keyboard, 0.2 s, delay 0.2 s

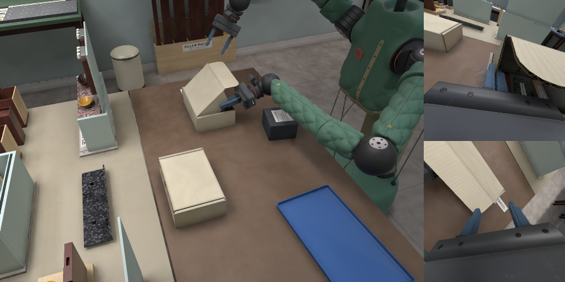R 1 598 1300, -49 82 -31, -87 -46 16, 60. L 25 740 1078, -92 25 -31, -33 -3 95, 2. Base. Camera 845, -2 65 76, 100 2 0

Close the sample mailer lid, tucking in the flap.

R> d5 f16 s45 i5 q4 l1 L> d1 s2 x2 B 0 0 -0.1
